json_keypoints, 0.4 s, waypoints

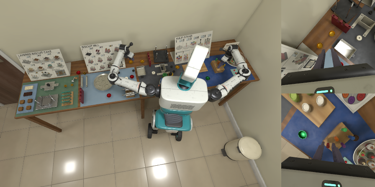R 543 -472 899, 0 0 -100, 77 -64 0, 32. L 505 457 964, 33 -18 -93, -47 -88 0, 26. Base. Camera -494 247 2175, 45 6 -89, 10 -100 -2
{"right": {"points": [542.8, -471.8, 1018.5, 522.9, -454.7, 898.5, 563.0, -488.4, 898.5]}, "left": {"points": [465.9, 478.3, 1075.5, 494.5, 436.7, 964.3, 516.1, 476.8, 964.2]}, "base": [0.0, 0.0, 0.000]}

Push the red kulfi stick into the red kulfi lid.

{"right": {"points": [542.7, -471.9, 1018.4, 535.2, -465.1, 898.4, 550.7, -478.2, 898.4]}, "left": {"points": [466.0, 478.2, 1075.5, 494.5, 436.6, 964.3, 516.1, 476.7, 964.2]}}
